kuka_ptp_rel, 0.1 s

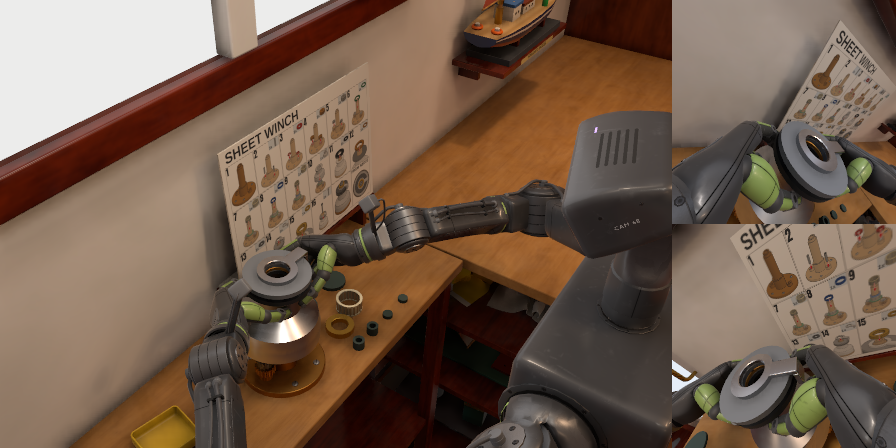R joints 59 40 -65 112 33 -42 113, 537 5 174, 14 88 -46, 98 -18 -4, 64, tips 9 6 124, 22 86 125, 6 84 125, -10 42 56, -22 41 51. L joints 54 45 -55 100 86 -34 55, 542 49 173, -11 -90 -43, -99 11 3, 66, tips 12 -6 124, 23 -87 125, 6 -86 125, -10 -42 56, -22 -41 51. Torso joints 370. Base. Camera -52 669 979, 47 -64 -61, -81 -59 0

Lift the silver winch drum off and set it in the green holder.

R: GRIP(49.9)
L: PTP_REL {A1 0.00, A2 0.13, A3 0.04, A4 0.17, A5 0.00, A6 -0.03, A7 0.10}
L: GRIP(51.0)
